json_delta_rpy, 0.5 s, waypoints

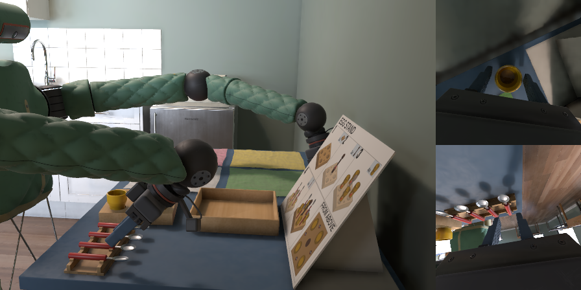R 635 -376 76, -70 -8 -71, 11 -99 0, 34. L 1063 139 48, 36 -21 -91, -51 -86 0, 67. Base. Camera 976 -1058 419, -20 95 -22, 98 21 2

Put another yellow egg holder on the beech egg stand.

{"right": {"position": {"x": 0.0, "y": -0.1, "z": -0.1}}, "left": {"position": {"x": 0.1, "y": 0.0, "z": 0.4}, "rotation": {"roll": 0.1, "pitch": 0.1, "yaw": 0.0}, "grip": 0.42}, "base": {"forward": 0.0, "left": 0.2, "turn_left": 0.0}}
